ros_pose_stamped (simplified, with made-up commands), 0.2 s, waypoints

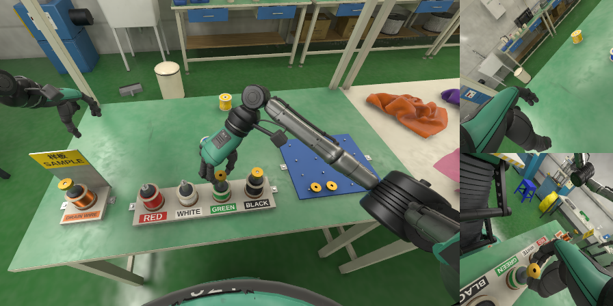R 383 -26 123, 0 1 -100, -42 91 1, 24, tips 15 25 124, 24 65 125, 6 64 125, -10 42 56, -22 42 51. L 585 343 169, 1 0 -100, -96 29 -1, 74, tips 15 -2 125, 23 -91 125, 7 -91 125, -10 -40 66, -22 -39 59. Base. Head -8 49. Camera 95 -10 569, 62 -9 -78, -13 -99 1
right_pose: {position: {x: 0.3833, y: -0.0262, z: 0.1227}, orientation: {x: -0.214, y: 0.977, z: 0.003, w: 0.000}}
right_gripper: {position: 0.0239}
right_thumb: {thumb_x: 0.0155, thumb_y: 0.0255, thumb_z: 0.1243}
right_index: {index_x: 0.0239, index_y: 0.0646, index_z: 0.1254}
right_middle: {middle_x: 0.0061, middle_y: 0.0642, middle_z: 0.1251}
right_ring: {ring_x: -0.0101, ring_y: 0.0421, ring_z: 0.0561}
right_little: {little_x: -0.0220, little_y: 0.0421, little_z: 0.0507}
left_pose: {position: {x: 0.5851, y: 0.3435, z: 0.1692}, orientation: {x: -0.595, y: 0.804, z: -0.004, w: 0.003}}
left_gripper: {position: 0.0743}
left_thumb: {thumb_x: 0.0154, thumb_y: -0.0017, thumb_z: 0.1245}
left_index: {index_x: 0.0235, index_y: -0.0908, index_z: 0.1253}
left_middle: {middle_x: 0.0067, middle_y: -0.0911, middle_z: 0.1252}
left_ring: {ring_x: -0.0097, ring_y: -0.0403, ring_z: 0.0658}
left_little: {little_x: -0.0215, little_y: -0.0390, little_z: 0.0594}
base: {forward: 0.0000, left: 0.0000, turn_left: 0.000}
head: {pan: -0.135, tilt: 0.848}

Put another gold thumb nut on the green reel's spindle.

right_pose: {position: {x: 0.3835, y: -0.0260, z: 0.1224}, orientation: {x: -0.214, y: 0.977, z: 0.003, w: 0.000}}
right_gripper: {position: 0.0283}
right_thumb: {thumb_x: 0.0153, thumb_y: 0.0227, thumb_z: 0.1245}
right_index: {index_x: 0.0240, index_y: 0.0673, index_z: 0.1257}
right_middle: {middle_x: 0.0061, middle_y: 0.0673, middle_z: 0.1255}
right_ring: {ring_x: -0.0106, ring_y: 0.0416, ring_z: 0.0568}
right_little: {little_x: -0.0215, little_y: 0.0417, little_z: 0.0510}
left_pose: {position: {x: 0.5850, y: 0.3434, z: 0.1694}, orientation: {x: -0.595, y: 0.804, z: -0.004, w: 0.003}}
left_gripper: {position: 0.0739}
left_thumb: {thumb_x: 0.0154, thumb_y: -0.0024, thumb_z: 0.1245}
left_index: {index_x: 0.0234, index_y: -0.0910, index_z: 0.1253}
left_middle: {middle_x: 0.0067, middle_y: -0.0913, middle_z: 0.1252}
left_ring: {ring_x: -0.0098, ring_y: -0.0402, ring_z: 0.0659}
left_little: {little_x: -0.0214, little_y: -0.0391, little_z: 0.0593}
base: {forward: 0.0000, left: -0.0002, turn_left: 0.000}
head: {pan: -0.137, tilt: 0.846}
